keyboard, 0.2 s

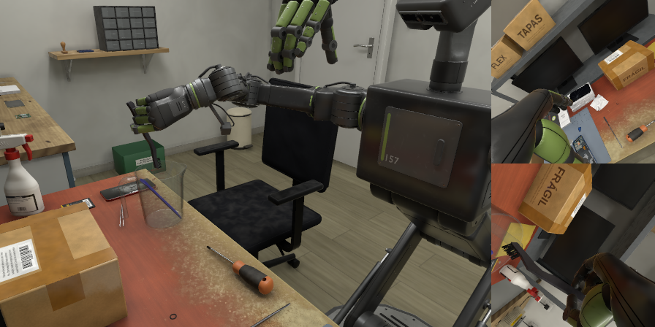R -252 231 785, -89 24 39, -36 19 -91, 3, tips 17 34 106, 19 59 108, 6 45 63, -10 42 56, -22 42 51. L 88 64 536, 0 100 0, 80 0 61, 96, tips 15 12 123, 21 -106 124, 4 -106 125, -13 -107 122, -28 -104 102. Camera 510, 0 39 92, 100 0 0

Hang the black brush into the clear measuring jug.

R> a2 f33 w4 i1 x3
